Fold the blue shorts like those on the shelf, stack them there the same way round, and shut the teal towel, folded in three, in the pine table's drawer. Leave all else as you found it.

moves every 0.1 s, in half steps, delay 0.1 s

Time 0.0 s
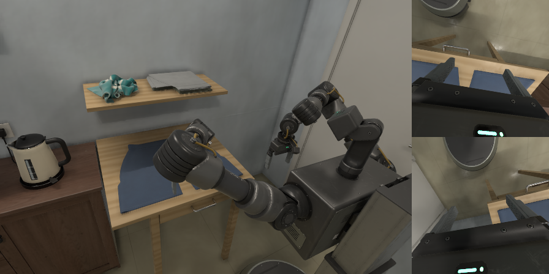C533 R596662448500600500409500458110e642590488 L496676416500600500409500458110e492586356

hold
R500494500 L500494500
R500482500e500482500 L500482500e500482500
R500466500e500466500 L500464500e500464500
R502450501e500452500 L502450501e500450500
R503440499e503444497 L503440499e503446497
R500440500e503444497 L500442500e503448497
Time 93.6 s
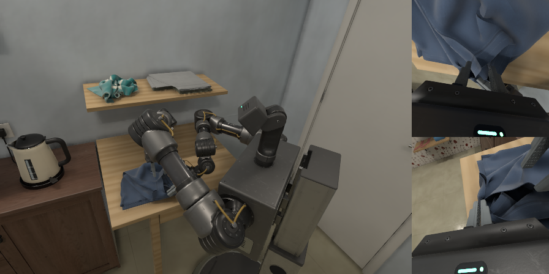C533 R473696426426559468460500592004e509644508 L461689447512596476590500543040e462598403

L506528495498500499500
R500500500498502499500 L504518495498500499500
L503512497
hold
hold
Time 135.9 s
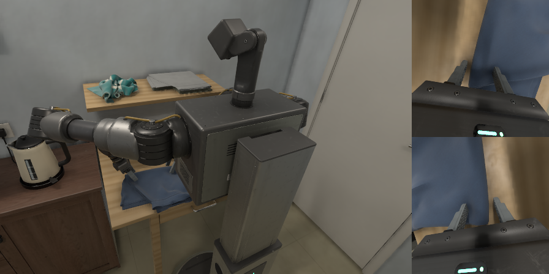C533 R467702474466591476455507589058e542613514 L427702457539591511543492410058e384599403

R498504499 L502506501
R498504499 L502506501
L504508501
L504508499
R498502499
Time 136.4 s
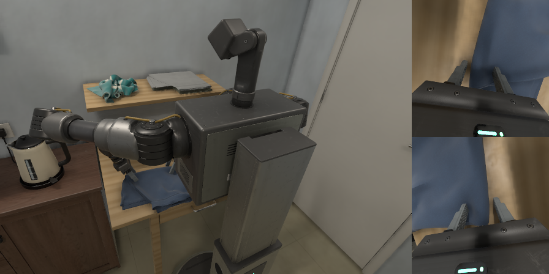C533 R467702474467591476455507589058e542614513 L427703458539591511543492410058e384600404

R498504499
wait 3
R500502500
R500504500500500500494 L502506501502500501494
R501504498498500499500 L503506499
R501504496498500499488 L504506495500500500487
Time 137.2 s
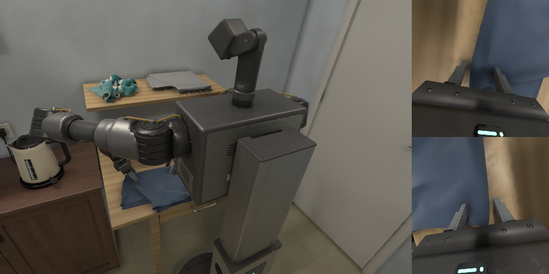C533 R467703473467591476455507589052e541614513 L427703458539591511543492410057e384600404

R501504496 L504506495
R501504496500500500493 L503506497500500500493
R502504494498500499500 L504506495498500499500
R504504495498500499492 L502506494498500499492
R504504493 L502506492
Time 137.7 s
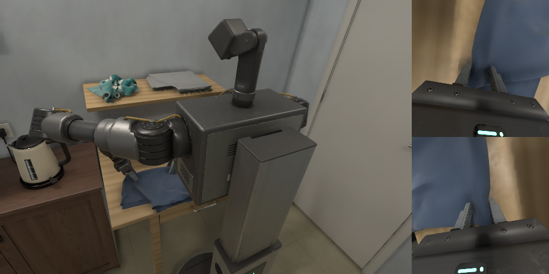C533 R467703472467591474455509589033e542614513 L428703456540591510543491410034e384600404

R504504495500500500493 L502508492500500500492
R502504494499500497500 L503508490498500499500
R502504494499500497492 L503508490498500499492
R502504492 L503508490
R504504493498500499491 L503508490498500499490
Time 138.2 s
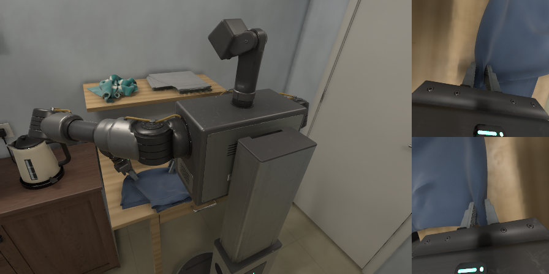C533 R468703471468591473455510589021e542615513 L429703455541591510543490410021e383600403

R504504493 L504508489498500499490
R504506495498500499492 L501508490496500499492
R504506495499500497500 L500508492
R503506497499500497494 L500510494497500501494
R503504499499500497494 L500510494497500501494
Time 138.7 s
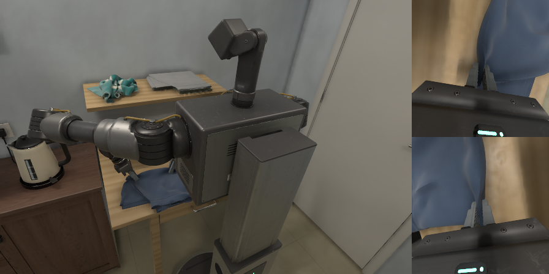C533 R468702470468591472455511589010e542615513 L429702454542590509543489410011e383600402

R503506499499500497495 L500510494498500499495
R503506499499500497495 L499510496496500499495
R501506498499500497495 L499510496497500501495
hold
hold
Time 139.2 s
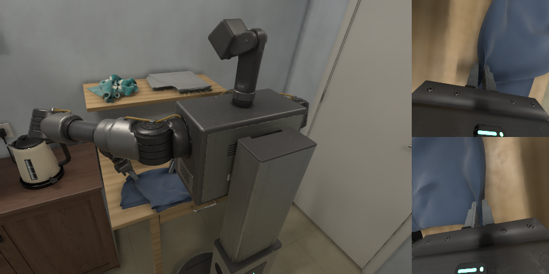C533 R468702469469590471455512588010e542615513 L430702454542591508543488411010e384600403

R502506501500500500500
hold
hold
hold
hold
R503502499 L500506494
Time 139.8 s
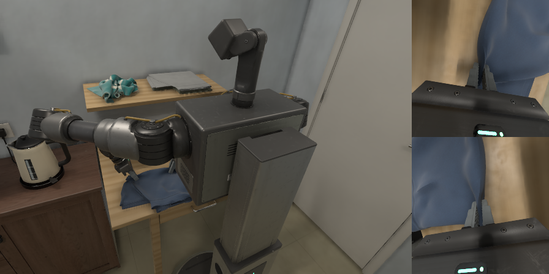C533 R468702470468590471455512588010e542615513 L430702454541591508543488411010e384600403

R503496497503500499500 L500500494500500500500
R503490497 L500494492
R502484494504500499500 L500486492502500501500
R502476494504500499500 L501478490503502503500
R504468495506500502500 L503470490
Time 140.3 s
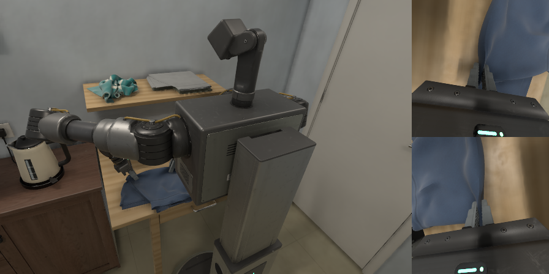C533 R469700469468591473455510589009e542613514 L430700453541591509543490410009e383599400

R504464493 L505464491503500503500
R504462493504500501500 L505460491
R505458491 L507458490502500501500
R507454490502500501500 L508456488502500501500
R509452490502500501500 L509454486
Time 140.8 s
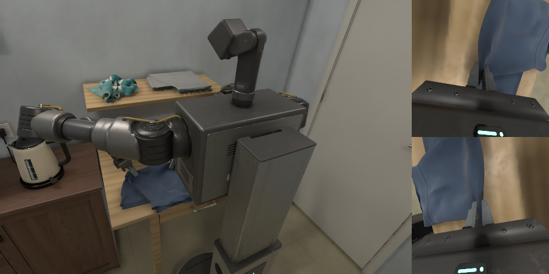C533 R470690467467591476455508589009e542607515 L431691450540591511543492410009e381593396

R509450490 L510450486502498501500
R509450490502500501500 L510448486502498501500
R509448490502500501500 L510448486e494466479
R509446492504500501500 L510448488502500501500
R509446492 L512446489502500501500
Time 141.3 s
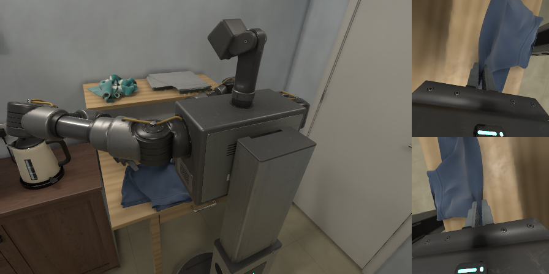C533 R472678465466591477455506589009e542598517 L433678447539591513544494411009e380586390

R510446495 L511444491
R508444496502500501500 L510444495502500501500
R508444500 L509446499
R508444500502500501500 L508446502502500501500
R508446502502500501500 L510446503501500503500
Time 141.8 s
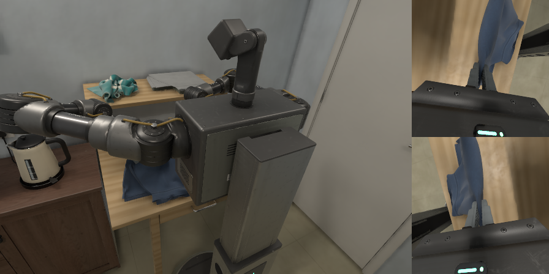C533 R474665464466592479455504589009e543588518 L436665446538591515544496410009e380580386

R509444505 L509444505501498503500
R510444507502500501500 L511442505e504464499
R512442508 L513442506502500501500e506464500
R514440510502498501500 L517442507502500501500e504462499
R516440509 L516442509
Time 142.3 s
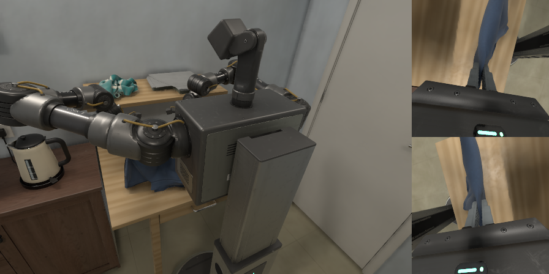C533 R476651466465592480455502589009e546577518 L438652448537591516545498411009e381572386

R515438513501498503500e529446503 L518440510
R515440513 L518440510502500501500
R514442515502500501500 L517442512
R513448512 L514446510
R511458512502500501500 L512458510
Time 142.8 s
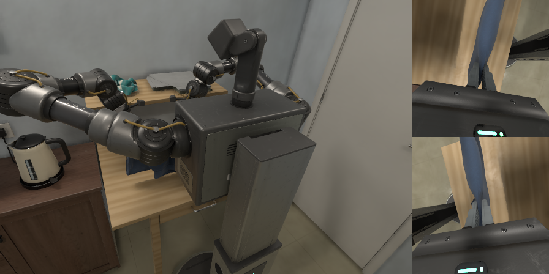C533 R480638469465592481454501589009e552566519 L442638450537591517545499411009e383564387

R508470509 L508470507
R505482506 L505484504
hold
L500498500
hold
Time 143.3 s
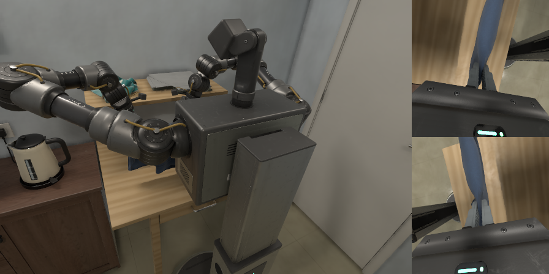C533 R480633470464592482454500589009e554563519 L443634451537591517545499411009e383562388

hold
hold
hold
hold
hold
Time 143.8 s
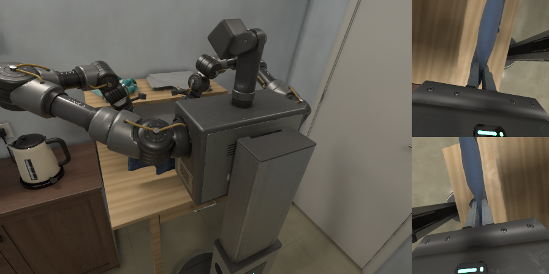C533 R480634470464592482454500589009e554563519 L443634451537591517545499411009e383562388

L500500500502498501500
hold
hold
hold
hold
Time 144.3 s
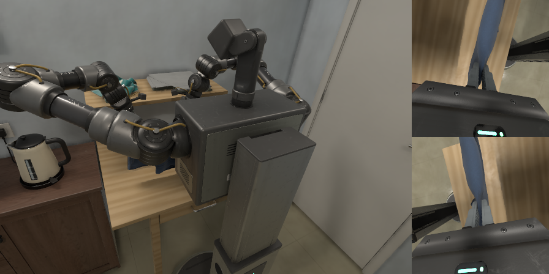C533 R480634470464592482454500589009e554563519 L443634451537591518546499411009e383562387

hold
hold
hold
hold
hold
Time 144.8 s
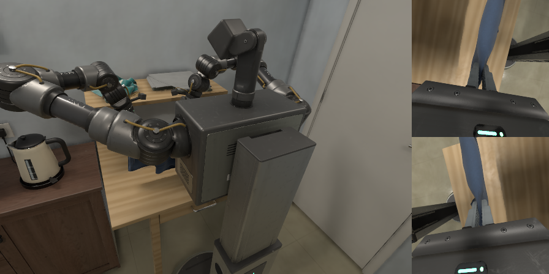C533 R480634470464592482454500589009e554563519 L443634451537591518546499411009e383562387

hold
hold
hold
hold
hold
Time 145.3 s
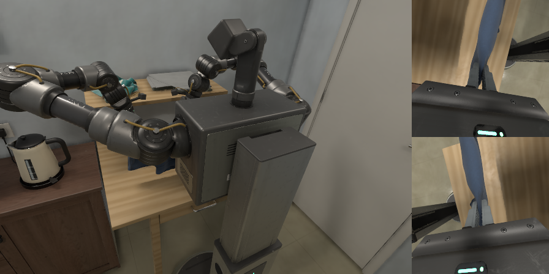C533 R480634470464592482454500589009e554563519 L443634451537591518546499411009e383562387

hold
hold
hold
hold
hold
